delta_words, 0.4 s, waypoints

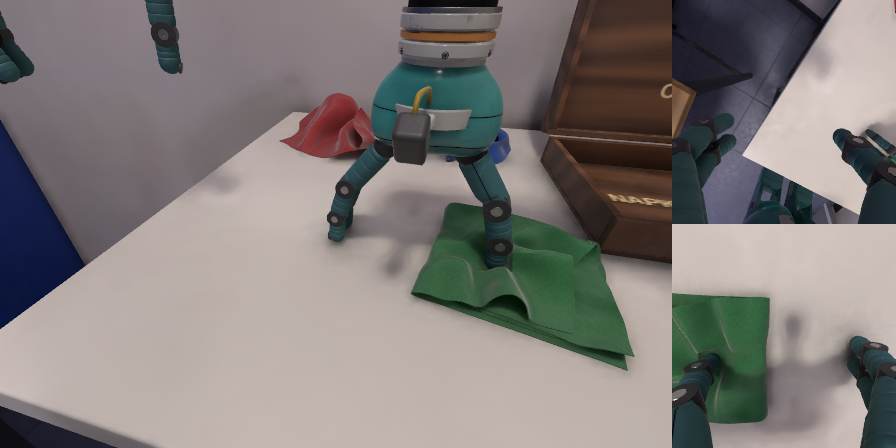R 71 178 238, 1 100 0, -93 0 36, 125, tips 0 -72 146, 12 71 146, -12 71 146. L -196 35 289, -1 100 0, 97 1 26, 96, tips 0 57 146, 12 -56 146, -12 -56 147. Base. Head 14 34. Camera 195, 0 57 82, 100 0 0

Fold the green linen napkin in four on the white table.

R right 3 down 1 near 1 tipaway 0 open 1t500500499i500501500m500501500 L right 0 open 1t500499500i500500500m500500500 B500500500 E500499
